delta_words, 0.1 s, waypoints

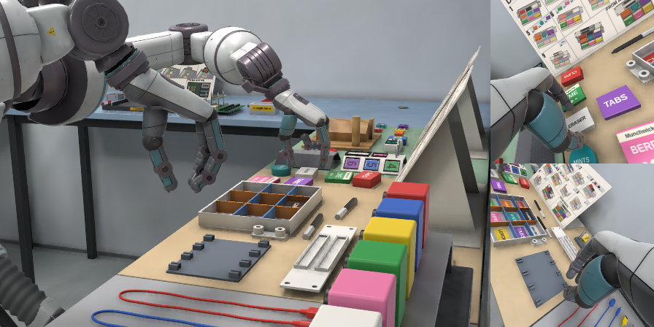R -96 251 964, 1 100 0, 97 -1 25, 16, tips 21 40 154, 30 76 154, 6 76 155. L 138 366 1545, 2 100 0, -95 1 30, 30, tips 22 -23 154, 22 -93 155, 8 -54 93. Base. Camera 406, 0 23 97, 100 2 0

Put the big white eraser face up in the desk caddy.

R left 1 down 1 tipaway 0 open 1t500499500m500500500 L down 6 near 1 tipaway 0 open 1t500500500i501500500m500499499 B500499500
